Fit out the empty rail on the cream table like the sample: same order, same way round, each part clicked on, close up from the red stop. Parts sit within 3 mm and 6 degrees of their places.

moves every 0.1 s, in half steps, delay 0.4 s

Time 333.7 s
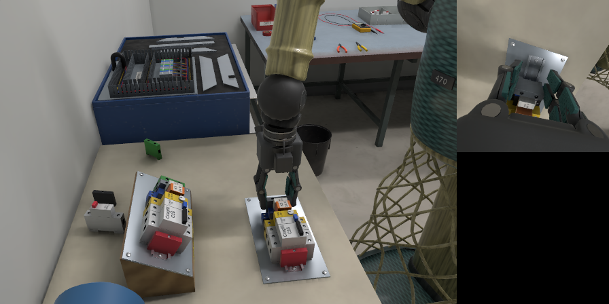C534 R524627398500600500599500511050e551462444

R502524499
R502528499
hold
hold
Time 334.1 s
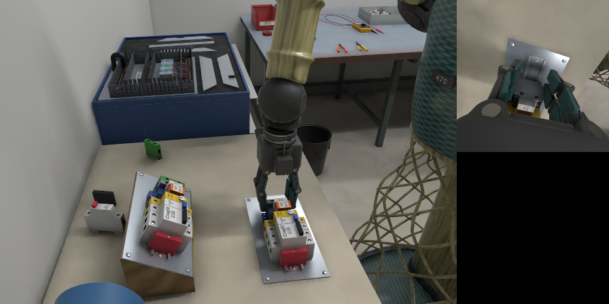C534 R524628398500600499599500511050e551463443

R500514500
R500500500
R500498500
hold
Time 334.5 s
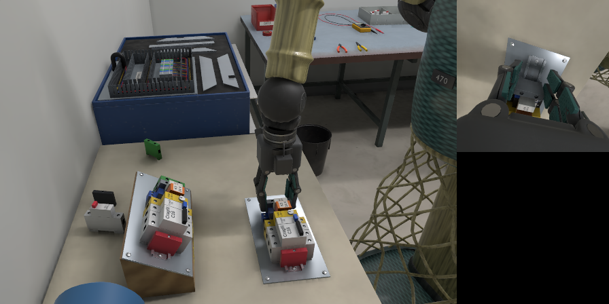C534 R524628398500600498599500511051e550463444

hold
R501498498502500499514
hold
hold
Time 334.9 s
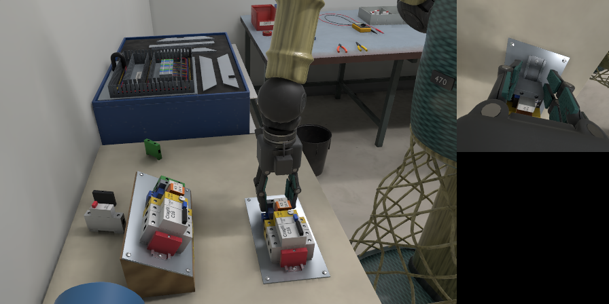C534 R524628398500600499599500511050e551463443

hold
R499488502
R499466502e509478526
R487454515500504500500e508472540
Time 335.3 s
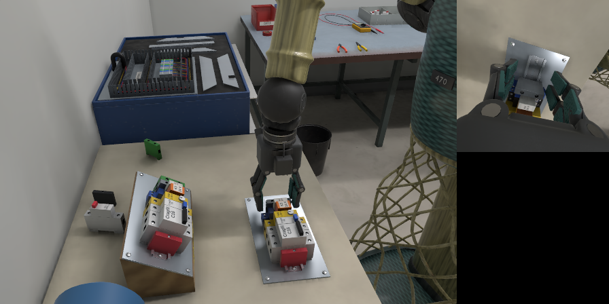C534 R524628398500600500599500511065e551463443

R463460535500510500500e496476551
R434472556500518500503e479486559
R411480573500526500500e468496568
R400484584500530500500e465502571
